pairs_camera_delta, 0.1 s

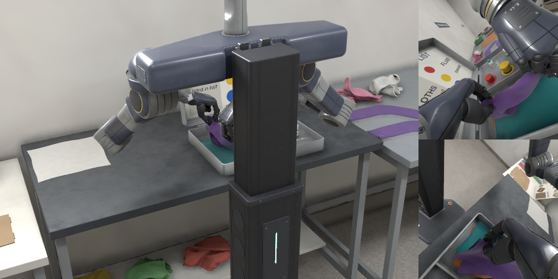R 96 -3 1843, 20 83 53, -84 42 -35, 0, tips 14 42 122, 24 54 126, 6 56 123, -10 43 56, -22 42 51. L 3 -61 1959, 19 83 53, -84 42 -35, 0, tips 15 -45 122, 23 -57 125, 6 -58 123, -11 -43 56, -22 -42 51. Base. Camera 924, -3 -89 -45

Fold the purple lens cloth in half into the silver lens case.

R: position x=+9 y=-20 z=-4 rotation rx=-1.7 ry=-0.7 rz=+2.6 thumb thumb_x=+2 thumb_y=+12 thumb_z=-5 index index_x=-2 index_y=-10 index_z=-4 middle middle_x=+0 middle_y=-4 middle_z=-2 ring ring_x=+0 ring_y=+0 ring_z=+0 little little_x=+0 little_y=+0 little_z=+0 | L: position x=+12 y=-19 z=-3 rotation rx=-1.5 ry=-0.5 rz=+2.1 grip=+1 thumb thumb_x=+2 thumb_y=-10 thumb_z=-4 index index_x=-1 index_y=+8 index_z=-3 middle middle_x=+0 middle_y=+3 middle_z=-1 ring ring_x=+0 ring_y=+0 ring_z=+0 little little_x=+1 little_y=+0 little_z=+0 | base forward=+0 left=+0 turn_left=+0.0
